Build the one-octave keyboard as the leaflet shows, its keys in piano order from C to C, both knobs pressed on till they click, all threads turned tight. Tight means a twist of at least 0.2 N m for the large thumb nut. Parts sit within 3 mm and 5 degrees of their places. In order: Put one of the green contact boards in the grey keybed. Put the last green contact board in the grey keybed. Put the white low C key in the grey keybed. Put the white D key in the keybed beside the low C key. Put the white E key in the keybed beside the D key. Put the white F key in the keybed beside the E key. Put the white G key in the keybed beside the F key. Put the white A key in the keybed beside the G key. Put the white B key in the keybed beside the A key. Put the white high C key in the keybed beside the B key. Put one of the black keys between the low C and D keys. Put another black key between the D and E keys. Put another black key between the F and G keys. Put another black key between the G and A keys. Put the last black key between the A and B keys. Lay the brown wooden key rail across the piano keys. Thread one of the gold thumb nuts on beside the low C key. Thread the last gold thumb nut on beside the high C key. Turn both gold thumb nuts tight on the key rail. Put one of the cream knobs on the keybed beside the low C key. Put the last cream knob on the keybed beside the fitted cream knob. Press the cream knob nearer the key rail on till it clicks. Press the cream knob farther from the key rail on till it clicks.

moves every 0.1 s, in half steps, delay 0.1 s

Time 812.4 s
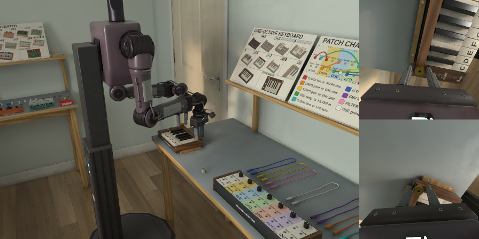C522 R517690652500600500459500409036e455631588 L495690700500600500430500428037e405631689

R498500499500392500500 L498500499500390500500
R500500500500390500500 L498498499500390500500
R500498500500390500500 L499498502500390500500
R497498501500390500500 L500498500500390500500
R498498499500390500500 L498500499500390500500
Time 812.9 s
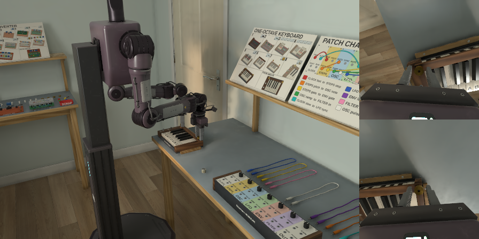C522 R518690652500600500559500419036e454631588 L495690700500600500528500404037e405631689

R498498499500390500500 L498500499500390500500
R498500499500390500500 L498498499500390500500
R498500499500390500500 L498498499500390500500
R498498499500390500500 L498498499500390500500
R498498499500390500500e522498519 L498498499500392500500
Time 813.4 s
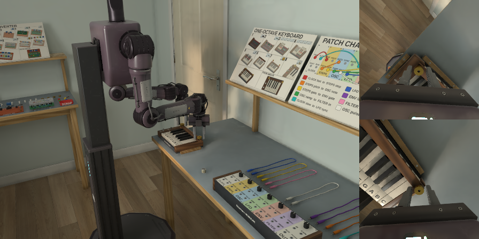C522 R518690652500600500599500512036e456631590 L495690700500600500598500478037e408631689

R498498499500392500500 L498500499500392500500
R498498499500390500500 L498500499500390500500
R497500501500390500500 L498498499500390500500
R497500501500390500500e521498512 L498498499500390500500
R498498499500390500500e509498509 L498498499500390500500e516498499
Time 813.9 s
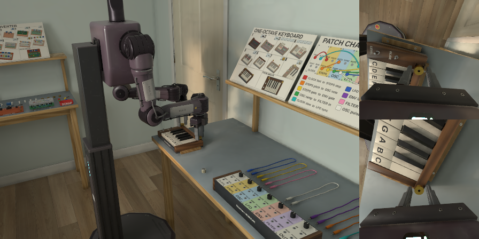C522 R518690652501600500538500593036e462631593 L495690700500600500567500574037e415630688

R498498499500392500500e502498505 L498498499500390500500e504498502
R496498498500390500500e502498501 L497500501500390500500e503498499
R496498498500394500463e502500501 L497500501500396500463e504498500
R498498499500418500500e504500502 L498498499500418500500
R500500500500450500500 L498498499500448500500e502500501
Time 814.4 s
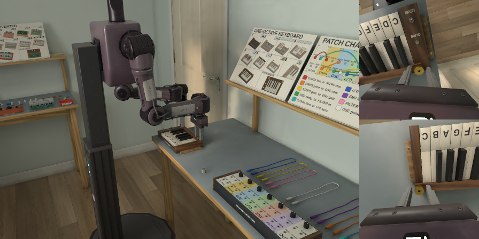C522 R517690652500600500442500581036e462630594 L494690700500600500473500596037e415630688

R500500500500492500500e499500497 L498498499500492500500
R498498499500532500500 L497500501500532500500
R496498498500570500500 L498498499500570500500
R496498498500598500500 L498498499500598500500
R496498498500610500500 L497498501500610500500
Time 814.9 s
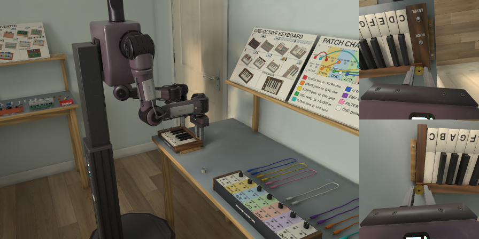C522 R518690652500600500452500588023e460631592 L495690700500600500486500599023e413631689

R496498498500614500500 L497498501501612498500
R496498498500614500500 L497498501500610500500
R496498498500614500500 L499498502500610500500
R496498500500614500500 L499498502500610500500
R496498500500612500500 L499498502500610500500
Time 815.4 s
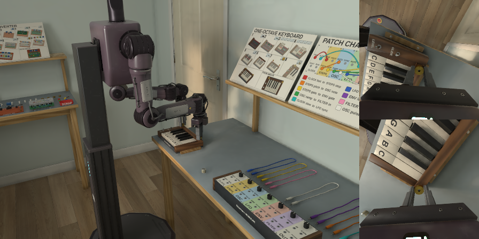C522 R518690652501600500562500579023e455631588 L495690700500600500585500552022e406631689

R497498501502612501500 L499498502500610500500
R497498501502614501500 L501498503500610500500
R497498501500614500500 L501498503500612500500
R497498501500612500500 L501498503501610498500
R497500501502612501500 L501498503501610498500
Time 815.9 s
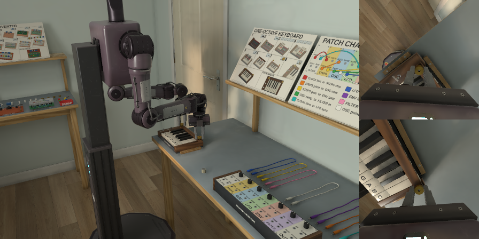C522 R518690652500600500599500484023e454631587 L494690700500600500587500451022e404631689

R497500501502612501500 L501498503500610500500
R499500502500610500500 L504498502501610498500
R500500500500610500500 L504498502501612498500
R500500500502610501500 L504498502500612500500
R500500500502610501500 L502498501501610498500
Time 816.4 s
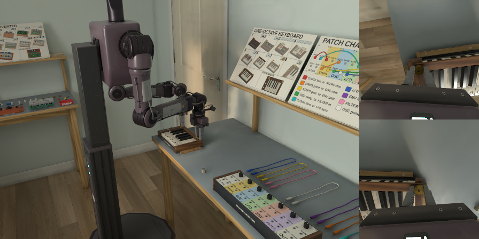C522 R517691652500600500534500406023e455631589 L494691700500600500500500400022e406631689

R500500500500610500500 L503498499501610498500
R500500500500612500500 L503498499500612500500
R500500500501610498500 L503498499500610500500
R501500498501610498500 L503498499501610498500
R499500497500610500500 L503498499501610498500
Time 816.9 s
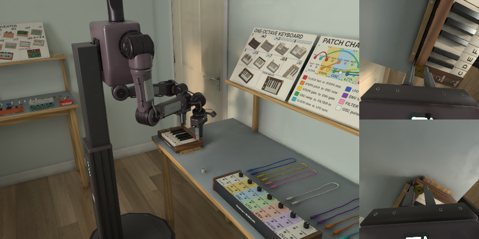C522 R517691652500600500443500418023e458631592 L494691700500600500419500442022e410631690

R499500497500610500500 L501498498500610500500
R499500497501610498500e503498517 L501498498500612500500e519498511
R499500497501610498500e499500506 L501498498501612498500e507500508
R499500497500610500500e500500504 L501498498500610500500e505500507
R499500497500606500500e498500504 L499498497500604500500e502500505
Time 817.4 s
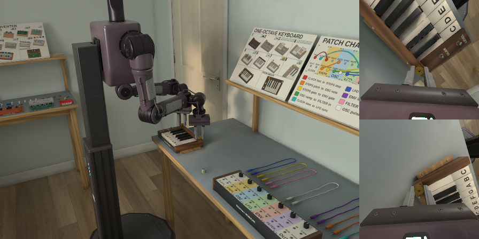C522 R518691652500600500401500510023e460630596 L494691700500600500410500543022e415630692

R499500497500582500500 L498498499500582500500
R496500498500554500500e501500503 L498498499500554500500e504500502
R496500498500528500500 L498498499500528500500
hold
hold
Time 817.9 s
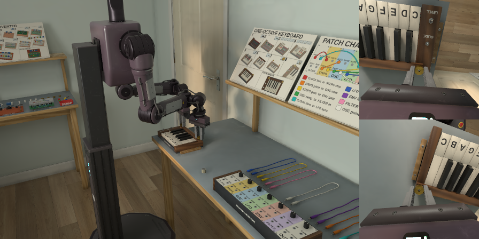C522 R518691652500600500428500569023e460630596 L495691700500600500455500589022e415630692

R496500498500498500513 L498498499500500500515
hold
hold
hold
hold
hold
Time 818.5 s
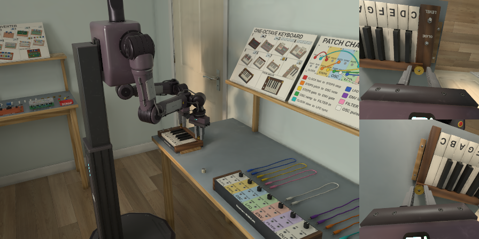C522 R517691652500600500428500570030e459630596 L495691700500600500456500590037e415630692

R500498500500496500500 L498500499500496500500
R501498498500480500500 L498500499500480500500
R499498497500460500500 L498498499500460500500
R498498499500430500500 L499498497501430498500
R498498499501402498500 L499498497501402498500
